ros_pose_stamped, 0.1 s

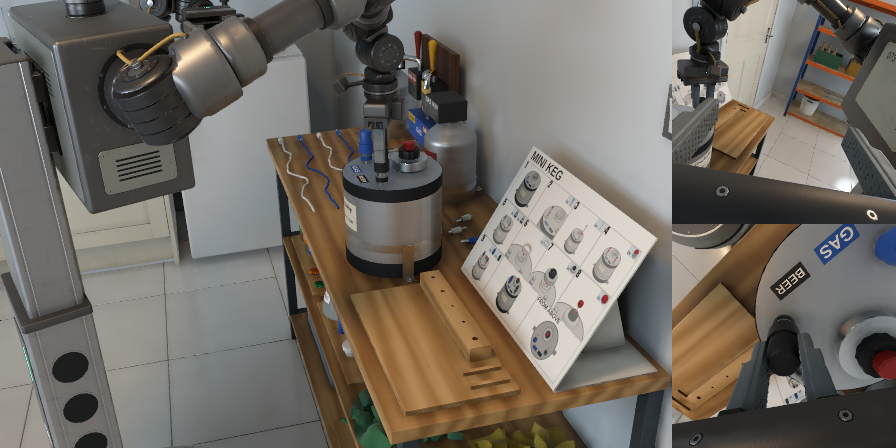R 550 -94 270, 0 0 -100, 70 72 0, 25. L 376 229 487, -4 -99 -11, -100 3 7, 110. Camera -233 -1286 833, 44 78 -45, 86 -51 -5
right_pose: {position: {x: 0.5499, y: -0.0938, z: 0.2701}, orientation: {x: -0.377, y: -0.926, z: -0.001, w: 0.003}}
right_gripper: {position: 0.0253}
left_pose: {position: {x: 0.3760, y: 0.2294, z: 0.4867}, orientation: {x: 0.535, y: -0.520, z: 0.445, w: 0.496}}
left_gripper: {position: 0.1100}

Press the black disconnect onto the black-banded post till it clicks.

right_pose: {position: {x: 0.5500, y: -0.0936, z: 0.2647}, orientation: {x: -0.377, y: -0.926, z: -0.001, w: 0.003}}
right_gripper: {position: 0.0012}
left_pose: {position: {x: 0.3761, y: 0.2297, z: 0.4866}, orientation: {x: 0.535, y: -0.520, z: 0.445, w: 0.496}}
